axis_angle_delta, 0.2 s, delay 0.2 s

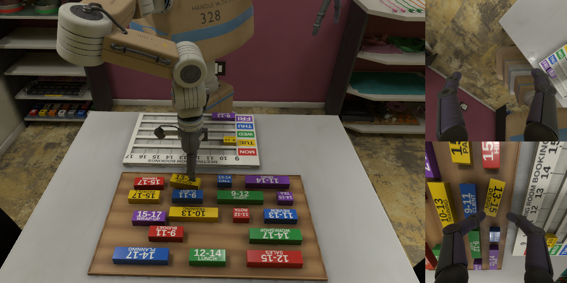R 318 -372 64, -2 2 -100, -65 76 3, 37, tips 0 -27 146, 0 27 146. L 339 241 292, 0 0 -100, 0 -100 0, 126, tips 0 75 146, 0 -74 147. Base. Camera 772 -804 661, -52 58 -63, 75 67 0

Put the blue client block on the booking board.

right position: 1.1 -6.6 -1.1; rotation: -0.66 -0.75 -0.02 1.3; thumb: 0.0 0.0 0.0; index: 0.0 0.0 0.0
left position: 0.0 -0.1 0.0
base: 0.0 0.0 0.0
